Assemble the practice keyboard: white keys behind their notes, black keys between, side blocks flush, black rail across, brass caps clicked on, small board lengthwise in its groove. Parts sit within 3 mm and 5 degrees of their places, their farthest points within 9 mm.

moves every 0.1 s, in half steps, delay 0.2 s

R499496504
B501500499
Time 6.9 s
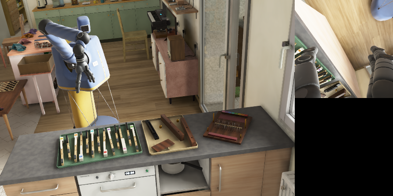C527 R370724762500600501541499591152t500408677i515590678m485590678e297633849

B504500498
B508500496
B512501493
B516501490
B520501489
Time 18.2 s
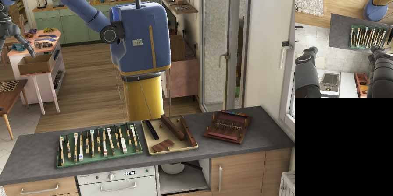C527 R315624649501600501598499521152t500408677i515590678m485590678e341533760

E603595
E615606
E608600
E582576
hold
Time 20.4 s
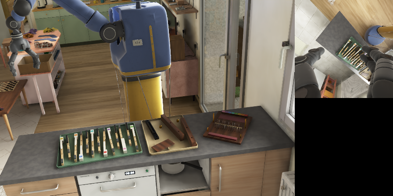C527 R314651670500600500567500574111t500429677i515563678m485563678e325542781

R503566556500454500500t500509500i500488500m500488500
R504552545500464500500t500509500i500488500m500488500
R503536534500474500500t500510500i500488500m500488500
R502516520500486500500t500509500i500488500m500488500
R501502508t500511500i500488500m500488500
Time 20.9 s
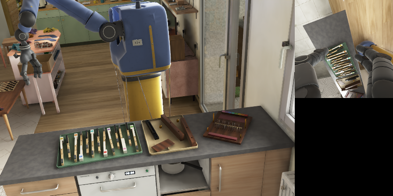C527 R314674687500600500523500597077t500443677i515543678m485543678e316550793

Rt500512500i500488500m500488500
Rt500512500i500488500m500488500
Rt500512500i500489500m500489500
Rt500512500i500495500m500495500
R503496506t500512500i500496500m500496500
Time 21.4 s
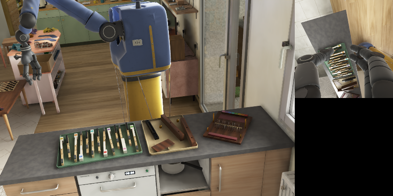C527 R314675688501600500520500598043t500460677i515526678m485526678e316551794

R503494506t500512500
Rt500503499i500495499m500495499
R504494504t500511495i500489496m500489496
Rt500503499i500498499m500498499
Rt500511497i500494498m500494498
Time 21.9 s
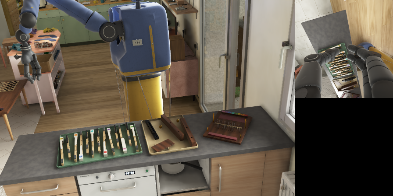C527 R314675689501600500520500598022t500475677i515520678m485520678e316550795

Rt500499502i500506502m500506502
Rt500501500i500499500m500499500
R500498504t500495503i500506502m500506502
R500500504t500497502
R498502506498498500500
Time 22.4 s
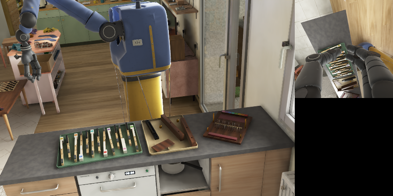C527 R314675689501600500520500598012t500481675i515516677m485516677e316550795

R496504506
R495506508498498498500e484520501
R493508507e480526502
R491510507498496498500e480526502
R491512509498496498500e482524504
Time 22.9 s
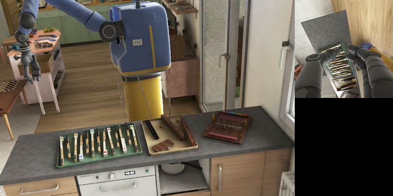C527 R313677690502600499518501598019t500478677i515520678m485520678e314552796

R491514509498496498500e480526504
R491516509498496496500e477530506
R489518511498496496500e477534506
R489522511498494496500e475536506
R489524509498494496500e475536506
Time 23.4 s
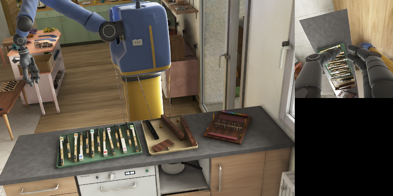C527 R310681691505600498515501599019t500478677i515520678m485520678e310558799

R491526509498494496500e473540506
R491528509496494496500e473544508
R491530507496492496500e471546508
R491534509496490496500e472550504
R495536508498490496500e472550504
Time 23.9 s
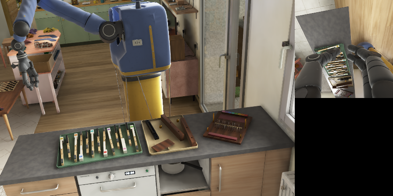C527 R306689693510599496509503600019t500478677i515520678m485520678e304567802

R498540506498490496500e472554502
R498540504497490494500e474554500
R500542504497490494500e474556500
R504542502496488496500e474556498
R506546501496486496500e474560494
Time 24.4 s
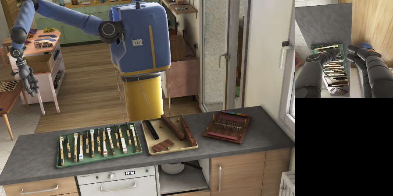C527 R305699694515599495500505600019t500478677i515520678m485520678e297580805

R508548497497486494500e477558490
R510548495497484494500e477562488
R515550493496484496500e477564486
R517550491496484496500e479562482
R521550490496482496500e482562478
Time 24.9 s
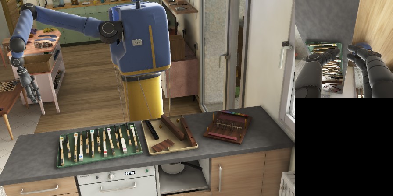C527 R306712693521598494488508599019t500478677i515520678m485520678e290595804

R523548488496482496500e484560477
R525548486496480496500e484562475
R529546484496480496500e486560471
R532546481494478498500e489558469
R534544479494478498500e491556467
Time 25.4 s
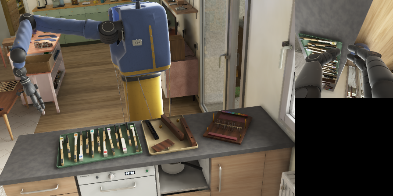C527 R312728689527596495470513595019t500478677i515520678m485520678e286611799

R534542477494478498500e493554463
R536540475496476498500e493552459
R538538475496476498500e496548457
R541536471494476499500e500546452
R541532471494476499500e502544452
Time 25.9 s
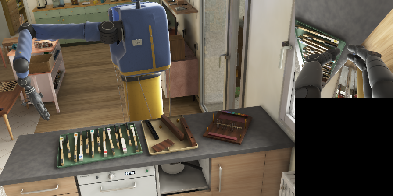C527 R321740682531595497451518585019t500478677i515520678m485520678e284626791

R541528471494474499500e502538452
R541526471494474499500e504534450
R541522467494474501500e505532446
R541520467494474501500e511528445
R539518467494474501500e509522445
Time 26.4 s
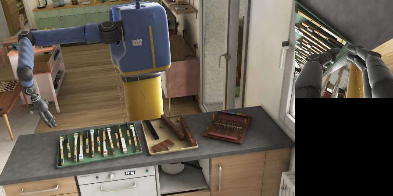C527 R331748674532595500434522572019t500478677i515520678m485520678e284636778

R537514467494474503500e511518447
R537510467494474503500e513516445
R535508469494476503500
R533506469494476505500
R531504468494474505500
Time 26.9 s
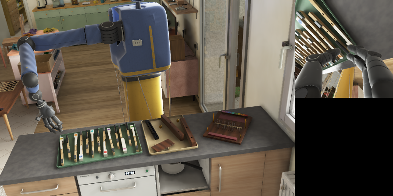C527 R341754664530595503417524551019t500478677i515520678m485520678e287642764

R529500466494476505500
R527496468494476505500
R525494470496476506500
R521492470495478508500
R521492470495478508500e516488455
